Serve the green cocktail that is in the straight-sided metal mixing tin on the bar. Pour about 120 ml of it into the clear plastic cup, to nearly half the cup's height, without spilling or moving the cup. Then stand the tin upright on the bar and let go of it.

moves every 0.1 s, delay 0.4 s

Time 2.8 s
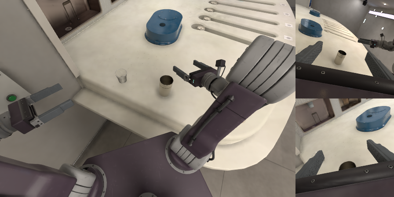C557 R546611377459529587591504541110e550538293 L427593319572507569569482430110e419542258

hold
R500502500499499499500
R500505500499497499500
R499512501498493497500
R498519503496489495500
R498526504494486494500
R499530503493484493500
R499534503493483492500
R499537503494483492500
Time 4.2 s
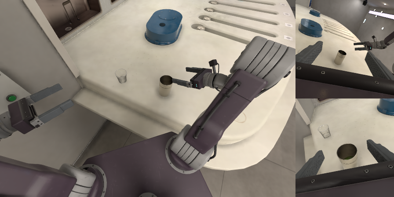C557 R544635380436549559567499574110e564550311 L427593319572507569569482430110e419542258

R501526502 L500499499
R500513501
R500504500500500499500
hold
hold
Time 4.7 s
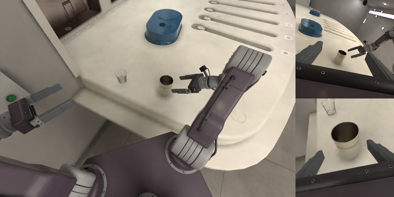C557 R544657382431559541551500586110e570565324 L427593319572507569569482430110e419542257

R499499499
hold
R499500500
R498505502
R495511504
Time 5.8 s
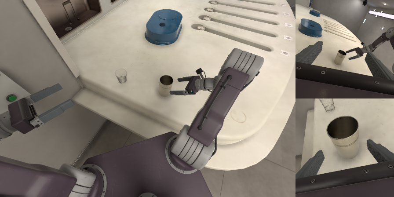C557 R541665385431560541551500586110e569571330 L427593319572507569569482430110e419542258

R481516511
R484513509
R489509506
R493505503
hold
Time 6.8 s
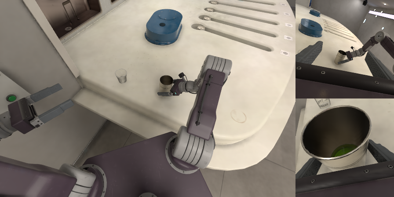C557 R526681395431560541552500586110e562584340 L427593319572507569569482430110e419542258

R500499499500500500460
R500499499500500500490
R500499499500500500490
R500499499500500500490
hold
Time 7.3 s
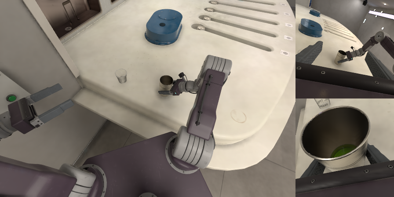C557 R526681395431560541552500586085e562584340 L427593319572507569569482430110e419542258

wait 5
R500499498
hold
R500498498
hold
hold
R499494500
R496488502
R489482507502499498500
R481477513505497496500
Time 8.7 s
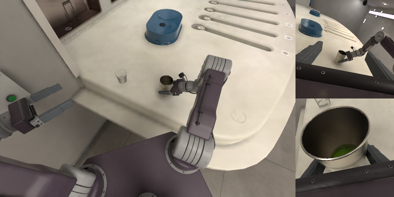C557 R526681395431560541552500586085e562583340 L427593319572507569569482430110e419542257

R473478519508495493500
R468481523510493490500
R466484525512493488500
R466485526512493488500
R466487526512492488500
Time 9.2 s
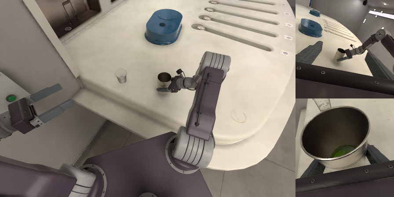C557 R520674399433561542549494587085e554577340 L427593319572507569569482430110e419542257

R466488526512492488500
R466489527513493488500
R466490527513493488500
R466491527512493488500
R466492527512493488500
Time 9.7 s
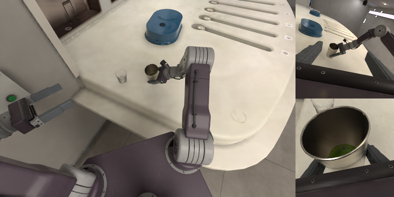C557 R501667413440566546532467589085e538574341 L427593319572507569569482430110e419542257

R466493528512493488500
R466493527512493489500
R467493527512493489500
R468494526512493489500
R473495523510494491500
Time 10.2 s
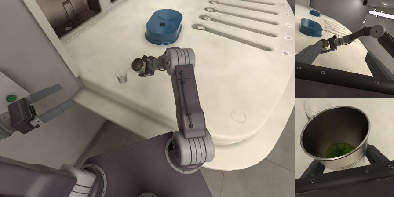C557 R483664428449568553510444582085e524580342 L427593319572507569569482430110e419541257

R478496519509496493500
R485497514507497495500
R490497510505498496500
R495498506503499497500
R498498503
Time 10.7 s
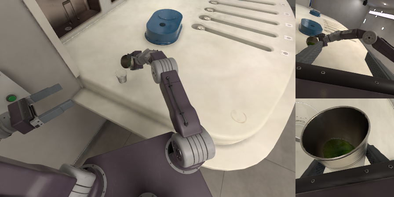C557 R466663441455567559488430570085e514594344 L427593319572507569569482430110e420541257

R500498500501500500500
hold
R501498498501500500500
hold
hold
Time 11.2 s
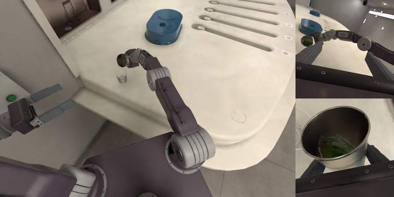C557 R461662445457566562482427565085e512603344 L427593318572507569569482430110e420541257

hold
hold
R502497498
hold
R502497498
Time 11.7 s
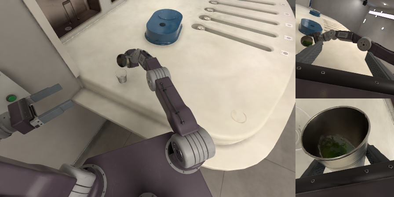C557 R461663445457565562482426565085e512602344 L427593318572507569569482430110e420541257

hold
hold
R501498498501499498500
R501499498502498496500
R501499498504497494500
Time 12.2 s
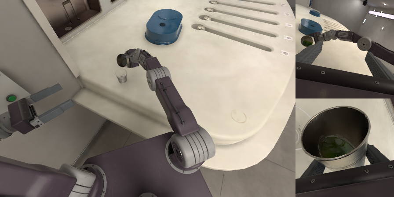C557 R461662445457565562482426565085e512602344 L427593318572507569569482430110e420541257

R501499497505496492500
R500498496506496491500
R500498496506496490500
R500497497505497490500
R500497497504498491500
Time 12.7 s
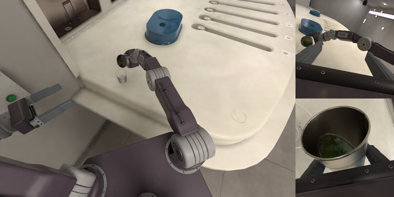C557 R461663445459566563474425561085e511601344 L427593318572507569569482430110e420541257

R501497498503498493500
R501497498502499495500
R502496498502500496500
R502496498502500497500
R502496497501500497500
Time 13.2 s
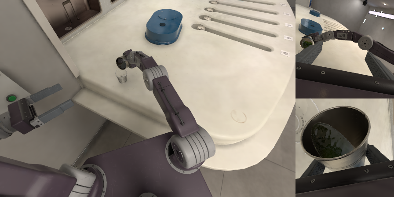C557 R461663444467566567458426552085e508598342 L427593319572507569569482430110e420541257

R502496497501500496500
R502496498502500496500
R502496498502500497500
R502497497501500497500
R502497497501501496500
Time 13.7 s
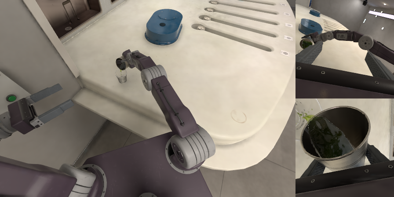C557 R461662444471567569452428550085e506597341 L427593319572507569569482430110e420541257

R502497497501501496500
R502497497501501496500
R502497497501500496500
R502497497501500496500
R502497497501501496500
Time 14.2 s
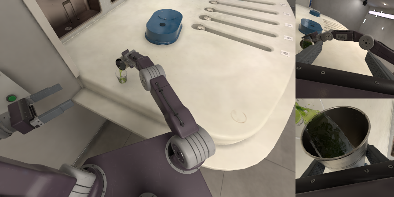C557 R461661444477567571447430548085e505596340 L427593319572507569569482430110e420541257

R502496497501501496500
R502497497502501496500
R502496498502501496500
R502496498501500496500
R502497497501500497500
